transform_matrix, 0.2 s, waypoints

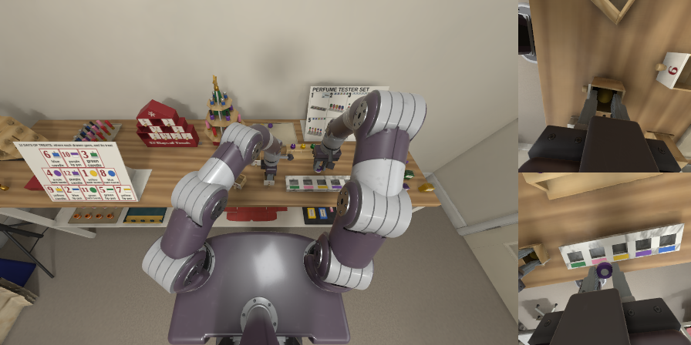R 451 -270 156, 0 0 -100, 0 -100 0, 28. L 475 -54 45, -1 1 -100, 100 -1 -1, 28. Base. Head 0 57. Camera 13 -2 788, 54 0 -84, 0 -100 0
right matrix: 1.000 0.001 -0.001 0.451 0.001 -1.000 -0.004 -0.270 -0.001 0.004 -1.000 0.156; gripper: 0.028
left matrix: 0.006 1.000 -0.011 0.475 1.000 -0.006 0.010 -0.054 0.010 -0.011 -1.000 0.045; gripper: 0.028
base: 0.000 0.000 0.000
head: -0.001 0.994

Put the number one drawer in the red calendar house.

right matrix: 1.000 0.001 0.000 0.451 0.001 -1.000 -0.005 -0.270 0.000 0.005 -1.000 0.156; gripper: 0.000
left matrix: 0.006 1.000 -0.012 0.475 1.000 -0.006 0.011 -0.055 0.011 -0.012 -1.000 0.060
